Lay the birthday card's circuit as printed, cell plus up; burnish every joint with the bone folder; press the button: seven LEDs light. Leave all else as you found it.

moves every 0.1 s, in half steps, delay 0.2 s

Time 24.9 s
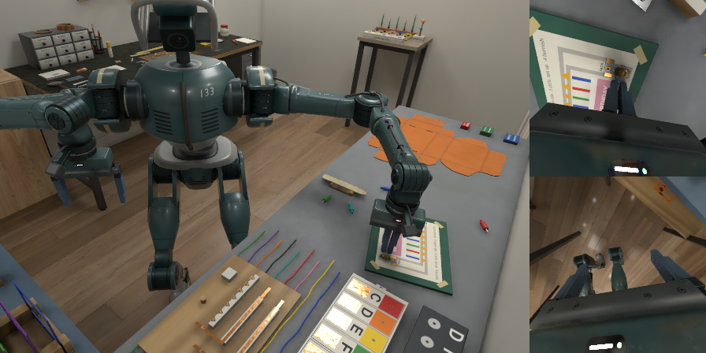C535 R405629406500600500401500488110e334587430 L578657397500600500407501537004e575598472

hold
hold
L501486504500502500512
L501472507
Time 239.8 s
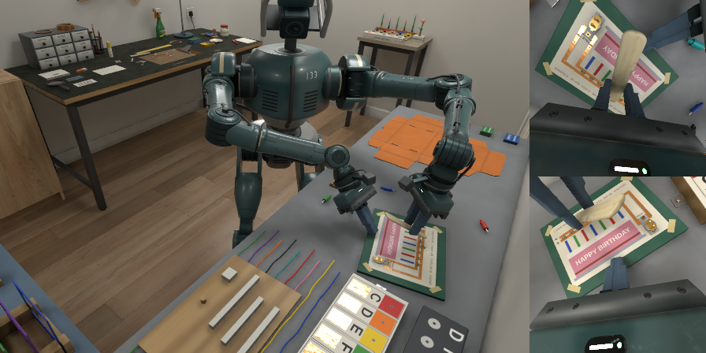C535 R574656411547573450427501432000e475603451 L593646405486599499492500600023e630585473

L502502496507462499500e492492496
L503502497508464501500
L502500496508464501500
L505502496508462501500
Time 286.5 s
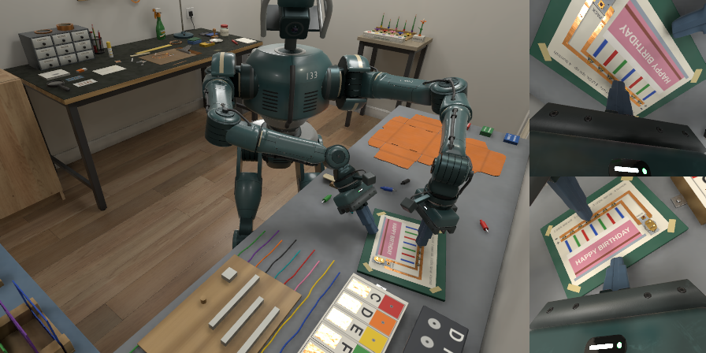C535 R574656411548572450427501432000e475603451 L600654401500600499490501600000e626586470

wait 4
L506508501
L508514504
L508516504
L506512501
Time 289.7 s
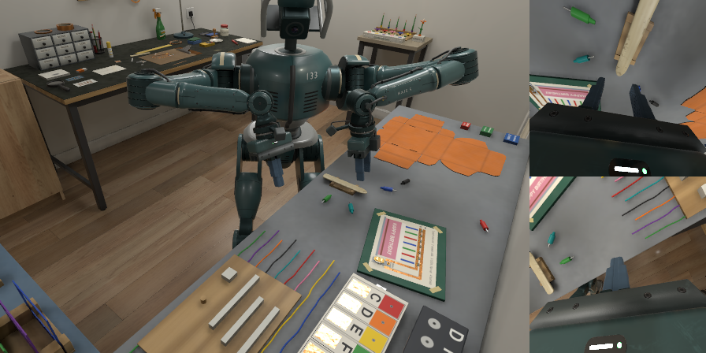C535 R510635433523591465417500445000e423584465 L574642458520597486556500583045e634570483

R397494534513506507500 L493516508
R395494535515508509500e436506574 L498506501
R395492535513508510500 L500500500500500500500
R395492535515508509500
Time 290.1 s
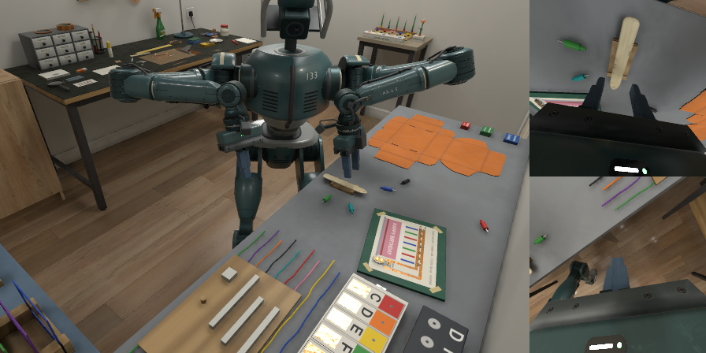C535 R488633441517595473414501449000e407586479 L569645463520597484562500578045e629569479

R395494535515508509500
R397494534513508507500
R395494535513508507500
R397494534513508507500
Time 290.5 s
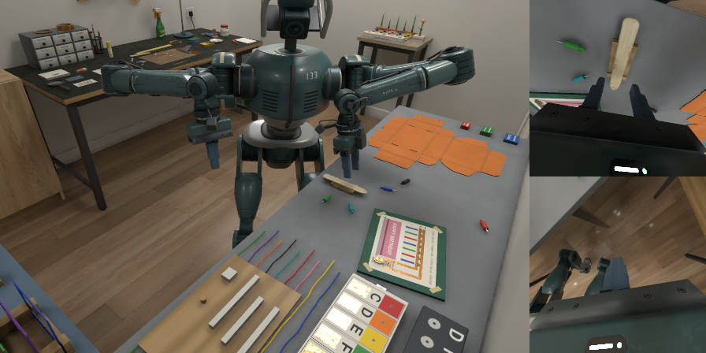C535 R466632448510598482411500454000e396589496 L569645463520597484562500578045e629569479

R397492534515508509500
R398492533515508509500
R406494529513508507500
R419496527512506506500
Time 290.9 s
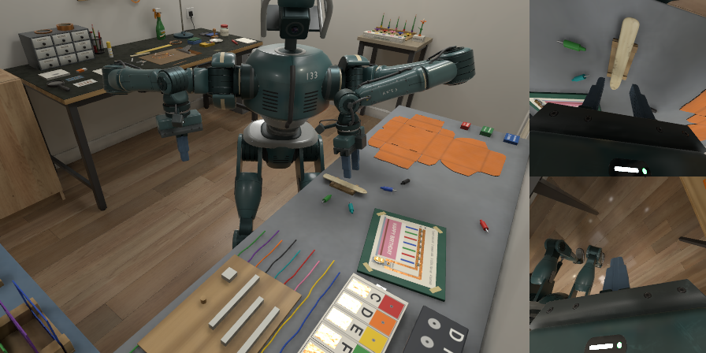C535 R444630456505599491409500459000e390595513 L569645463520597484562500578045e629569479

R438496519508504504500
R459496513505504503500
R479498506
hold
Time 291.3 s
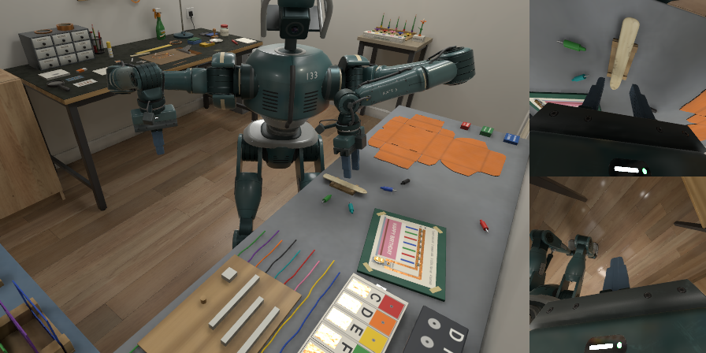C535 R427629462501600499407501463000e388599523 L569645463520597484562500578045e629569479

hold
hold
hold
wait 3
L498514501500500500495
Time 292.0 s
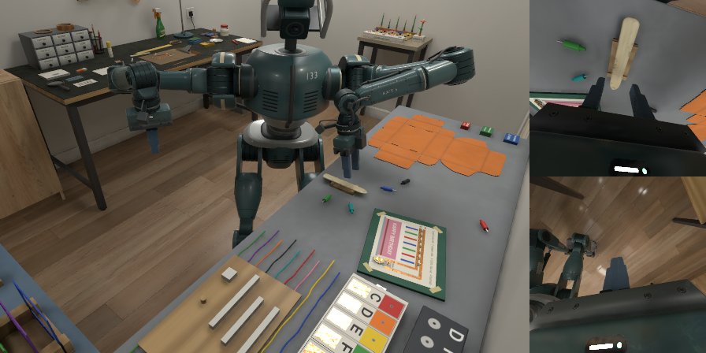C535 R425629463500600500407500464000e388599524 L569645463520597484562500578045e629569479

L498532501
L500544500
L499546498
L498540501
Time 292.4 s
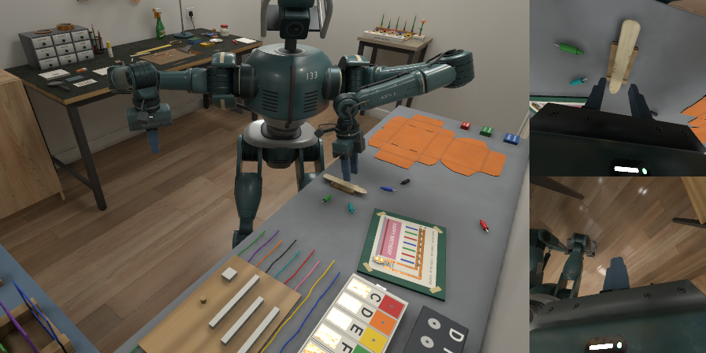C535 R425629463500600500407500464000e388599524 L569649463520597484562500578040e628570478

L500528500
L500516500
hold
hold
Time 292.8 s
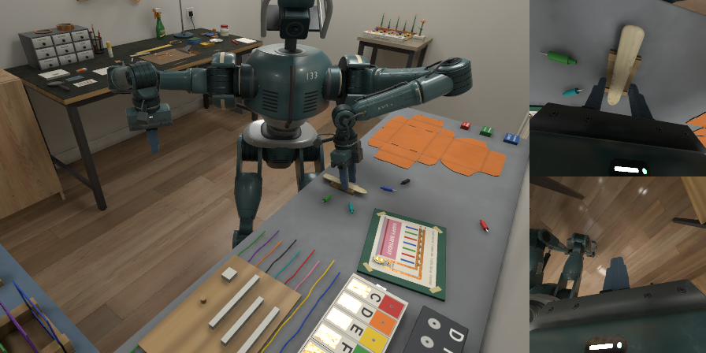C535 R425629463500600500407500464000e388599524 L569657463520597484562500578040e627574474

L500500500500500500460
hold
hold
hold
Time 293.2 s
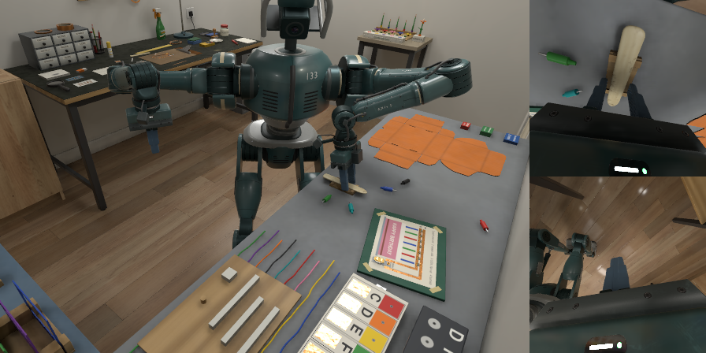C535 R425629463500600500407500464000e388599524 L569657463520597484562500578032e627575474

hold
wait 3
L500484500500498500500
L500466500500496500500e503478513
L500456500501486504500e506476521
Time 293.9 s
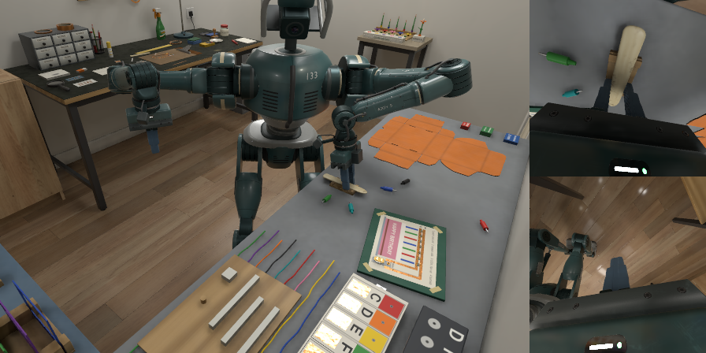C535 R425629463500600500407500464000e388599524 L569657463520597484562500578023e627575474

L500454500505476506500e512480521
R500500500 L500458497506470508500e515486522
L501464494505466509500
L502470490505464509500
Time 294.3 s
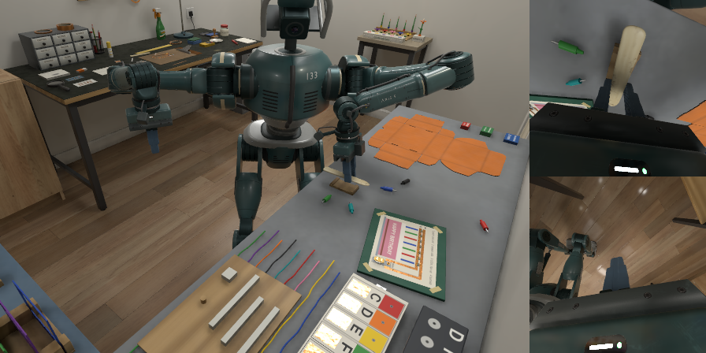C535 R425629463500600500407500464000e388599524 L569649463519597488554500584023e629571478

L506474488505462509500
L507478484503462510500
L508482478500464510500
L508484475500464510500
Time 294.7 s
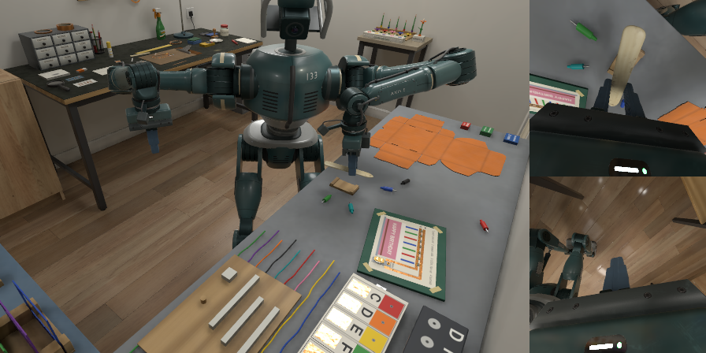C535 R425629463500600500407500464000e388599524 L570642461515599496531500595023e632570482

L510488474502464512500
L513492472500464510500e514504514
L513494469500464510500e513502513
L512494467498464510500e513504513
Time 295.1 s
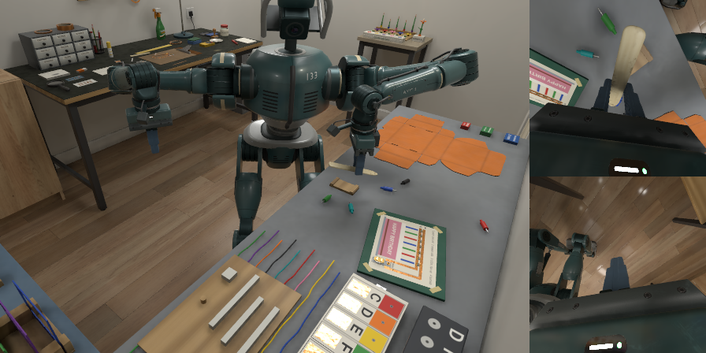C535 R425629463500600500407500464000e388599524 L572639456507600500504500600023e636571485

L514498466496464511500e513508513
L514500463496464511500
L516500462496464511500
L516500462496464511500
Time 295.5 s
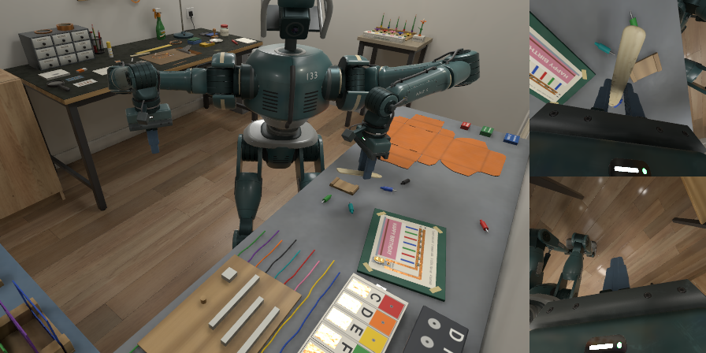C535 R425629463500600500407500464000e388599524 L574638450499600499478500597023e638572487

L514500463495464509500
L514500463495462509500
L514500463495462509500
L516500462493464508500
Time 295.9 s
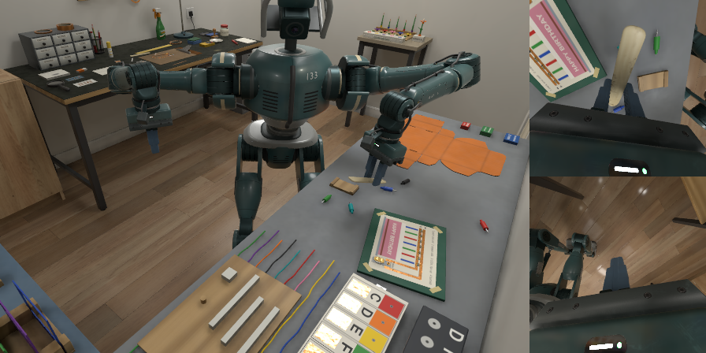C535 R425629463500600500407500464000e388599524 L577638442492600495452500588023e641575489

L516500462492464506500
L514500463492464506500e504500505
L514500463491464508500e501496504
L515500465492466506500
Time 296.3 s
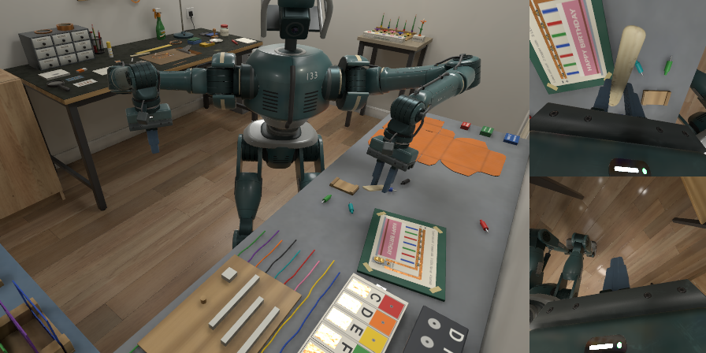C535 R425629463500600500407500464000e388599524 L580638434488599488430500572013e642576490

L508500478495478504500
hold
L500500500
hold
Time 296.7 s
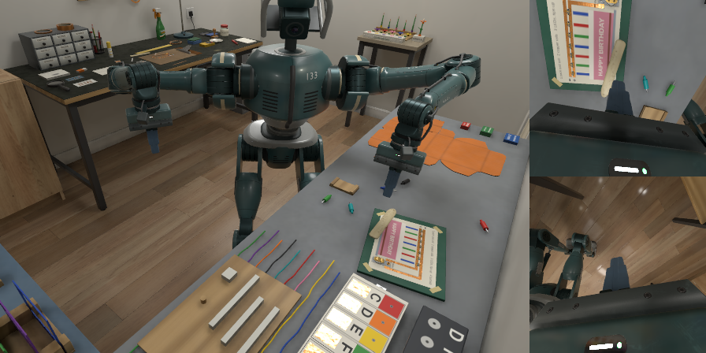C535 R425629463500600500407500464000e388599524 L583638427487597480416500554000e642576491

L500500500500500500540
L500508500503502497540
L503518497506504495540
L507532497512508493534
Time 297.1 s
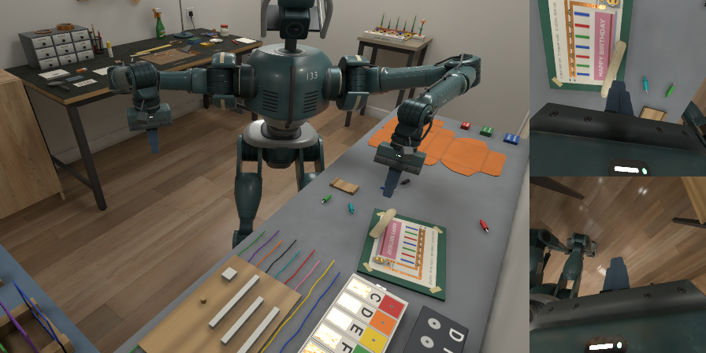C535 R425629463500600500407500464000e388599524 L583638427487597480416500554004e642576491

L510540497515510490500
L510546497516512487500
L510546497517512486500
L510538497514508489500
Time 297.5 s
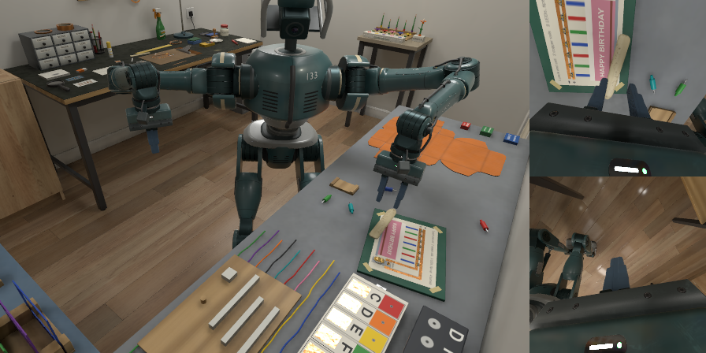C535 R425629463500600500407500464000e388599524 L585645426493599490419500559040e640577486

L506528498509506492500
L504514499503504495500
hold
L500500500500500500500
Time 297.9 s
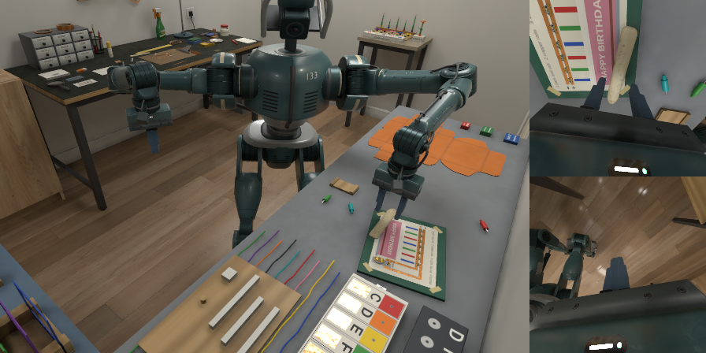C535 R425629463500600500407500464000e388599524 L586652426499600499423500564042e635579480

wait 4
L500508500e496496498
L500516500
L500518500
L502518499
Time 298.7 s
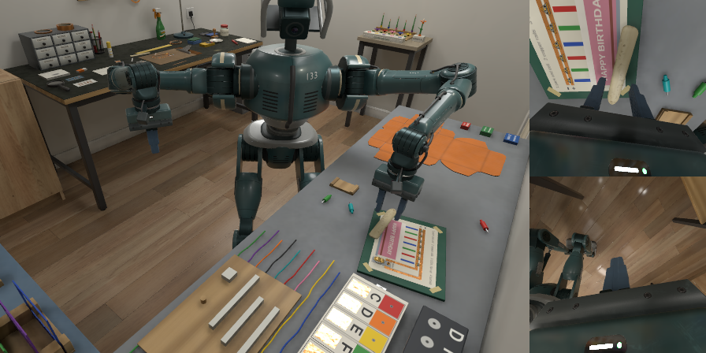C535 R425629463500600500407500464000e388599524 L587653426500600499423500564042e635579480

L502516499
L500514500
hold
L500502500
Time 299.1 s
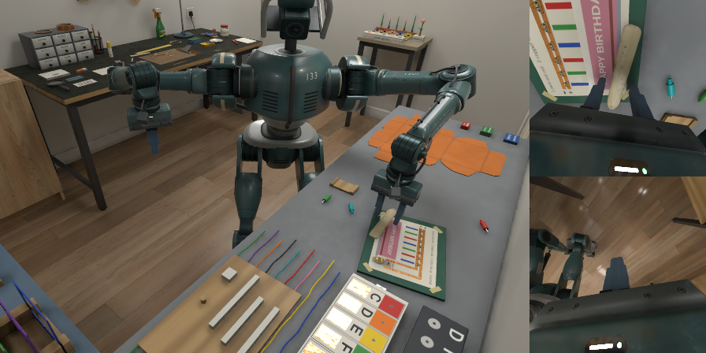C535 R425629463500600500407500464000e388599524 L587657425500600499423500564042e635580479

hold
L500500500500500500460
L500500500500500500460
L500500500500500500460
L500500500500500500467
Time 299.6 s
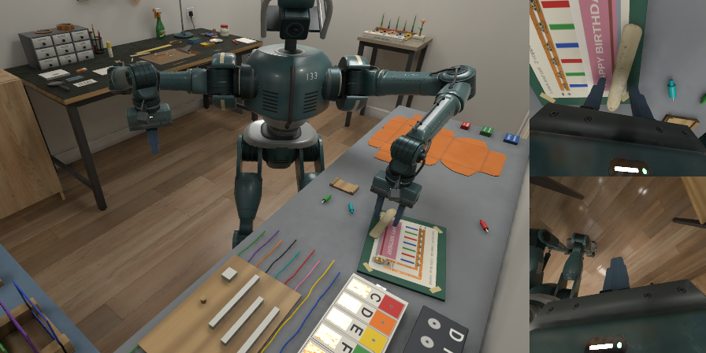C535 R425629463500600500407500464000e388599524 L587658425500600499423500564042e635581479

hold
hold
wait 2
L502484499500498500500
L500468497497494503500
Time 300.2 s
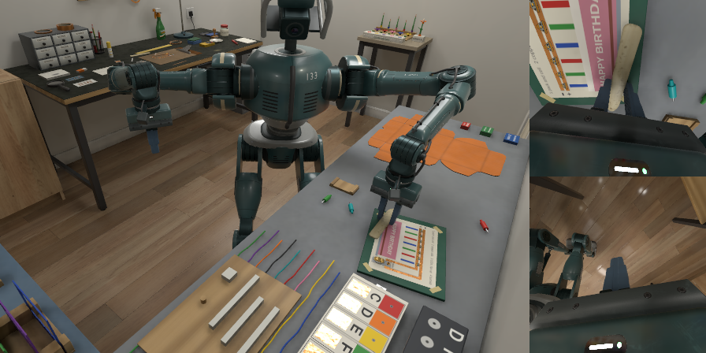C535 R425629463500600500407500464000e388599524 L587658426500600499423500564023e635581479

L501460492492486506500
L504464486489478509500
L507468479485472510500
L507474477483468511500e513490520
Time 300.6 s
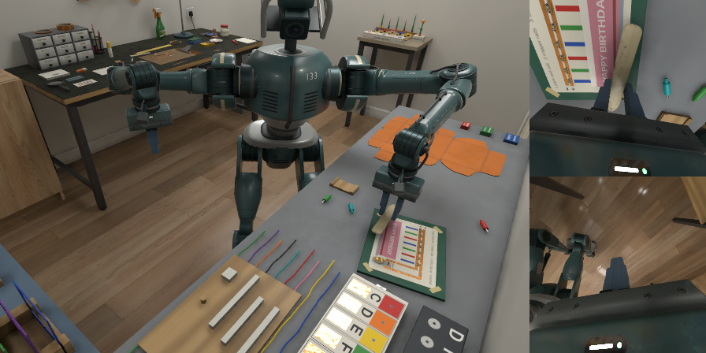C535 R425629463500600500407500464000e388599524 L587652425498600497420501560023e636579481

L507478474482468509500
L509482470481466508500
L509486467479466506500
L510488464479468506500
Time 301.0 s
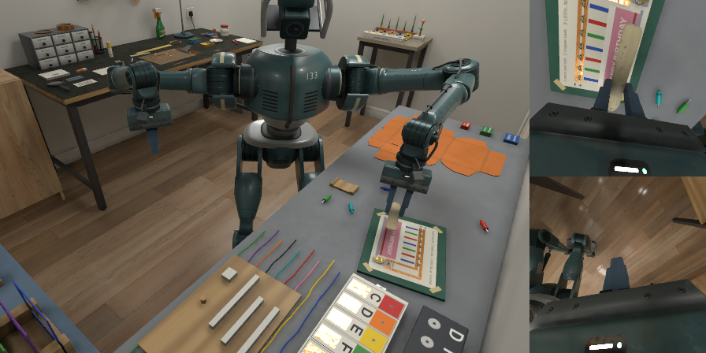C535 R425629463500600500407500464000e388599524 L588646420493598484409500541023e639578485

L510492464481468505500
L511494463480466503500
L511494463478466502500
L510494461477468500500
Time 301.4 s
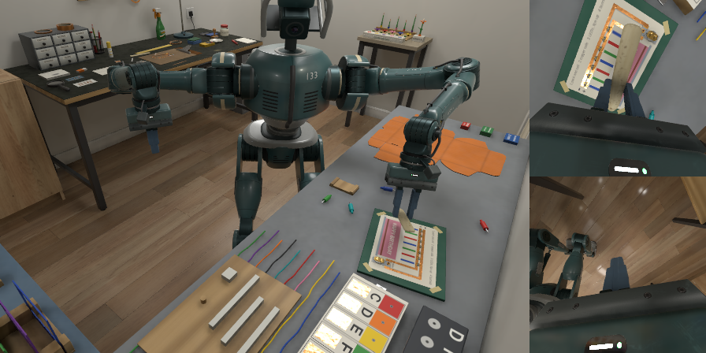C535 R425629463500600500407500464000e388599524 L590644413494595468401500517023e640578487

L510496461479468499500e492506486
L510496461480468498500e487508480
L511494463479466496500e482502478
L511494463479466496500e478498476
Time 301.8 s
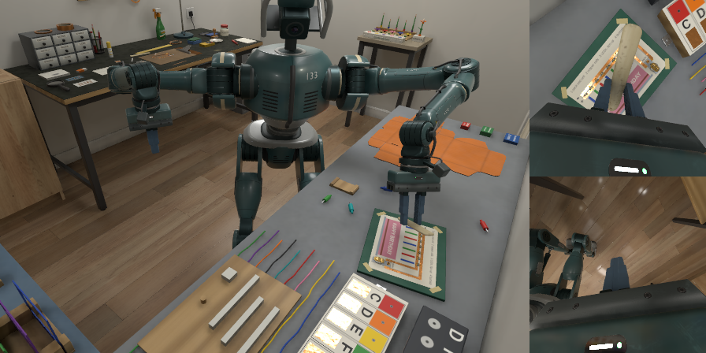C535 R425629463500600500407500464000e388599524 L592643404503588453400500493023e639578485

L511494463479466493500
L510494461479466493500
L508494463481468492500
L510496464480468491500
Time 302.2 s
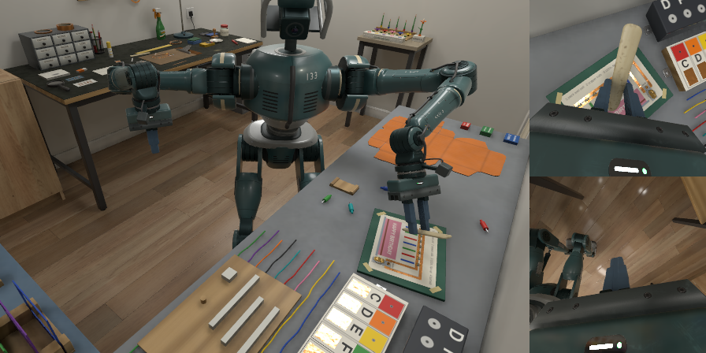C535 R425629463500600500407500464000e388599524 L595641396519580443405500469023e634578480

L511494463481466489500
L511494463483466488500
L510496464483466488500
L508502468484468487500
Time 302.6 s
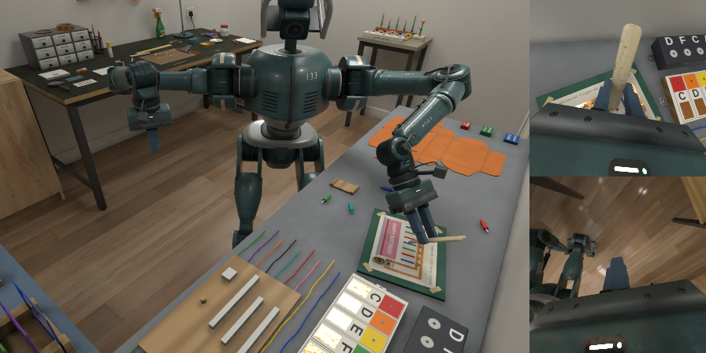C535 R425629463500600500407500464000e388599524 L597640388538570439415499447023e626579472

L506506475486470486500e442514462
L505510483487474487500e448512470
L502512493492482491500
L500512497495488494500
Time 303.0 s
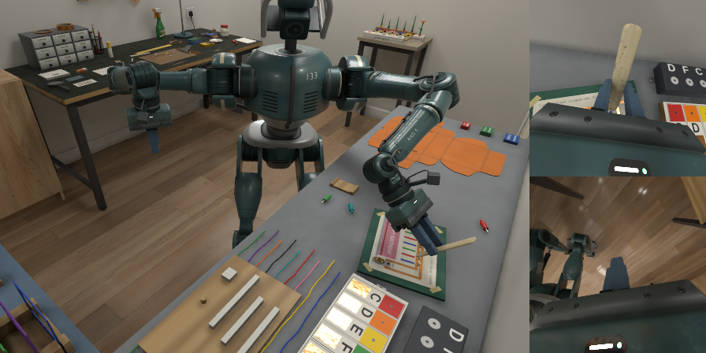C535 R425629463500600500407500464000e388599524 L599640381558558443431499428023e614581463

hold
hold
hold
hold
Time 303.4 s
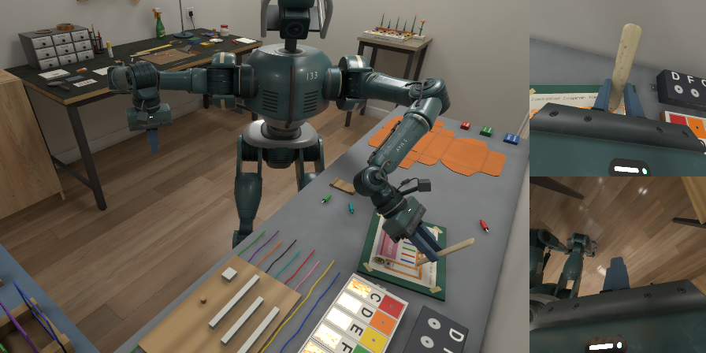C535 R425629463500600500407500464000e388599524 L599643380566553447438499421023e608584460

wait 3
L503506500
L503512500500498497500e499516496
L503516500e502524496
L501516502e507522499
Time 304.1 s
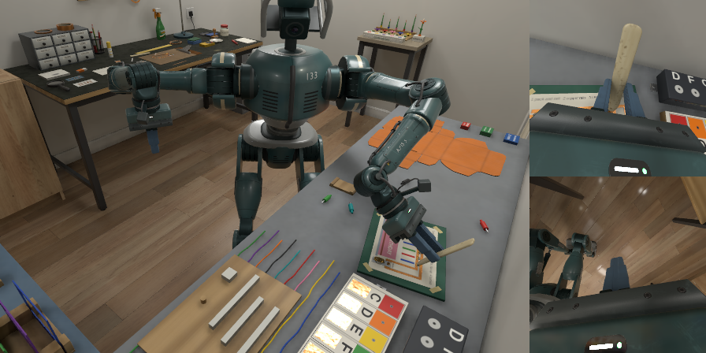C535 R425629463500600500407500464000e388599524 L599643380566553447438499422023e608584460

L503508507
L507506515
L508506517
L509506518
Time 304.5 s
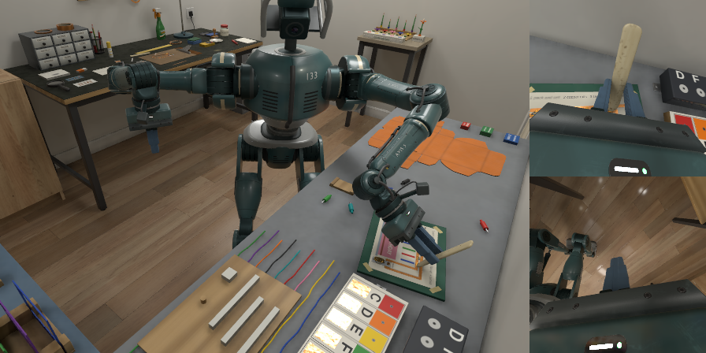C535 R425629463500600500407500464000e388599524 L600645381567552447439499421023e609588460

L509506518
L511506520
L511506520
L509506518
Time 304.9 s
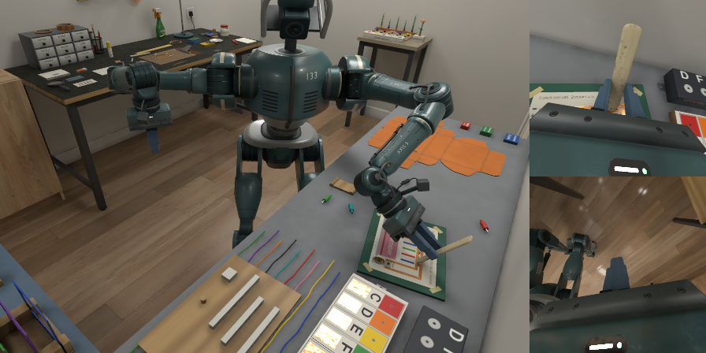C535 R425629463500600500407500464000e388599524 L601645385567552447439499421023e612587461

L509506518
L511506520
L512506521
L512506521
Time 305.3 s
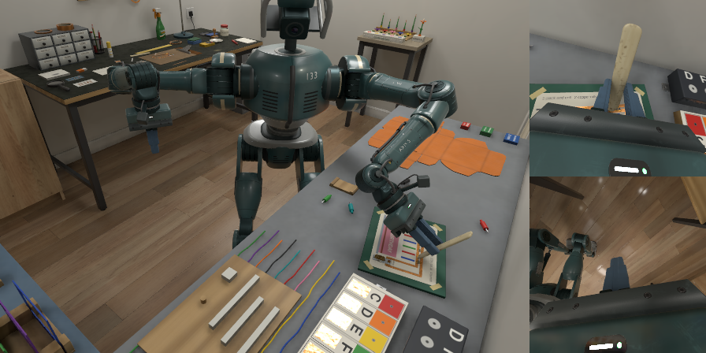C535 R425629463500600500407500464000e388599524 L603645388567552447439499421023e616586463

L511506520
L509506518
L506506513
hold
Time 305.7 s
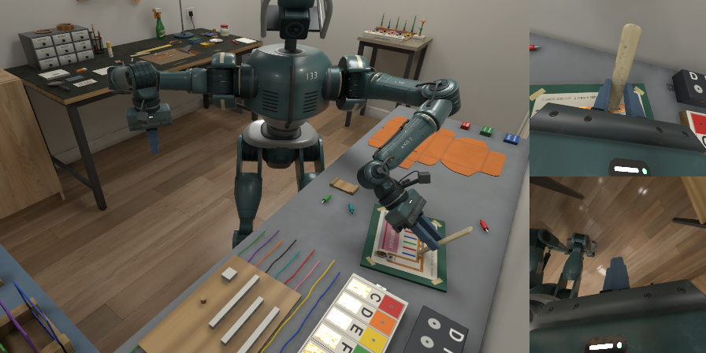C535 R425629463500600500407500464000e388599524 L605645391567552447438499421023e619586465

L503506503
hold
hold
R509500495501506502500
R517500489504512502500
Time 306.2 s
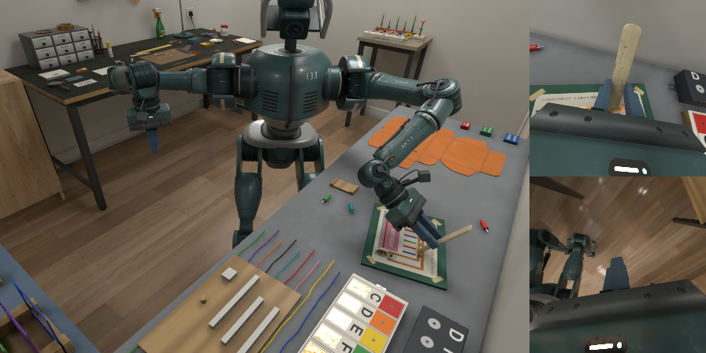C535 R425629463500600500407500464000e388599524 L605645392567552447439499421023e620586466

R529500482507518502500
R538500477510524502500
R546500471511530501500
R549500468511534501500
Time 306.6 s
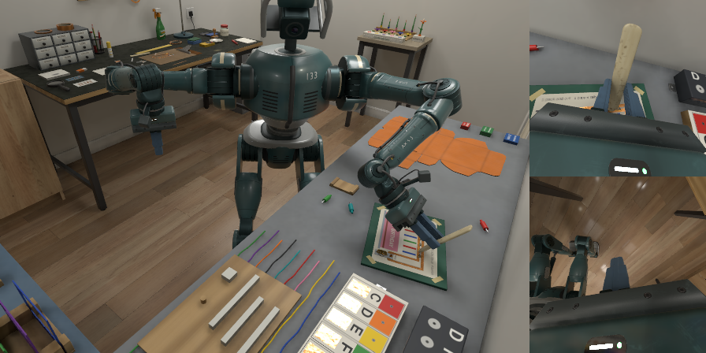C535 R429629460499600504404500474000e389597519 L605645392567552447439499421023e620586466

R553500467512536503500
R553500467514536502500
R555500466513536500500
R554500465512536498500
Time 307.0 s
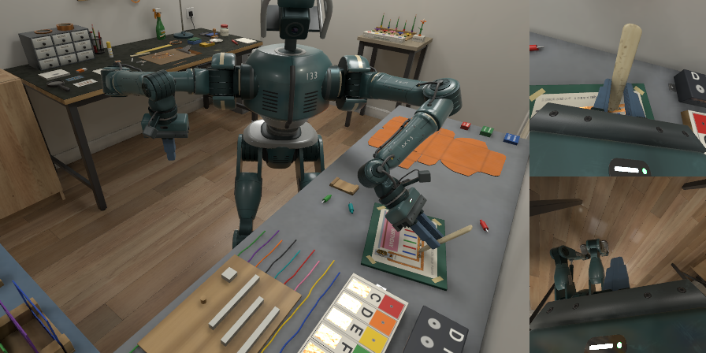C535 R440629453499599513400500498000e392593504 L605645392567552447439499421023e620586466

R552500466512536498500e527484450
R552500466512536496500
R553498467512536496500
R553500467512536496500
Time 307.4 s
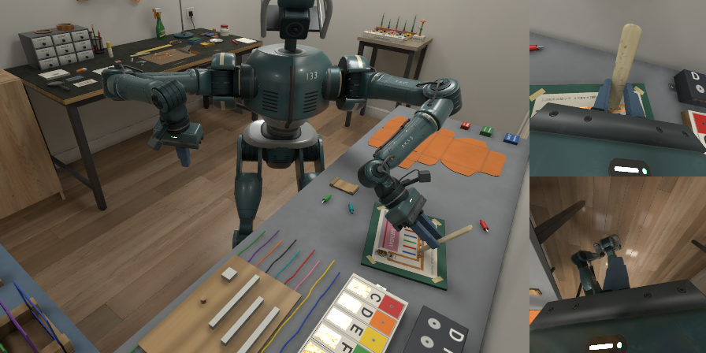C535 R451629446505597522403500525000e399590491 L605645392567552447439499421023e620586466

R553500467512534496500
R552500466511534494500
R552500466509536492500
R555500466509536492500
